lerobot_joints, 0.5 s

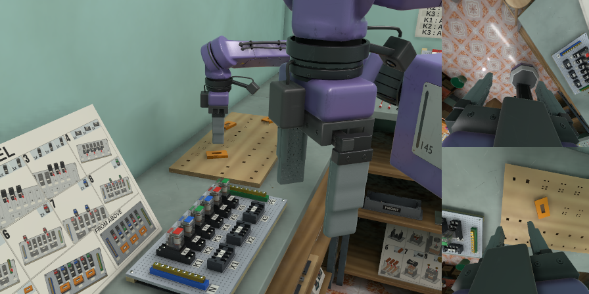R joints 112 90 73 107 -50 -116 73, 429 -467 111, 1 1 -100, -30 -95 -1, 51. L joints 155 16 19 74 11 -105 46, 542 249 330, 0 0 -100, 0 -100 0, 94. Torso joints 722. Camera 743 604 549, -26 -88 -39, -96 29 1
{"right_j1.pos": 111.8, "right_j2.pos": 89.8, "right_j3.pos": 73.3, "right_j4.pos": 106.6, "right_j5.pos": -49.6, "right_j6.pos": -115.9, "right_j7.pos": 73.2, "right_grip.pos": 54, "left_j1.pos": 155.3, "left_j2.pos": 16.0, "left_j3.pos": 19.5, "left_j4.pos": 74.1, "left_j5.pos": 10.9, "left_j6.pos": -104.7, "left_j7.pos": 46.4, "left_grip.pos": 100, "t1.pos": 722.1}

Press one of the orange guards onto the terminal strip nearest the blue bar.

{"right_j1.pos": 110.1, "right_j2.pos": 95.2, "right_j3.pos": 68.5, "right_j4.pos": 98.6, "right_j5.pos": -57.7, "right_j6.pos": -107.9, "right_j7.pos": 46.8, "right_grip.pos": 54, "left_j1.pos": 155.3, "left_j2.pos": 16.0, "left_j3.pos": 19.5, "left_j4.pos": 74.1, "left_j5.pos": 10.9, "left_j6.pos": -104.7, "left_j7.pos": 46.4, "left_grip.pos": 100, "t1.pos": 722.1}
